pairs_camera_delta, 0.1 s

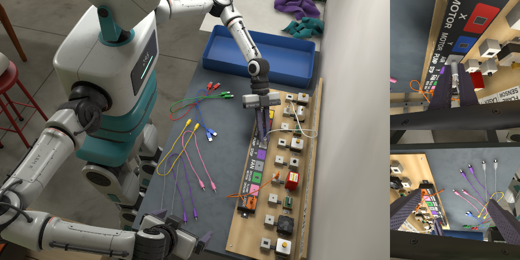R -25 255 949, 26 8 96, -89 -37 27, 128. L 257 31 1304, 11 98 14, 99 -12 10, 12. Base. Camera 1124, 1 -60 -80

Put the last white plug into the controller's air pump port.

R: position x=+1 y=+0 z=+0 rotation rx=+0.0 ry=-0.1 rz=+0.0 | L: position x=-1 y=+3 z=+8 rotation rx=+0.9 ry=-0.3 rz=+0.2 grip=-11
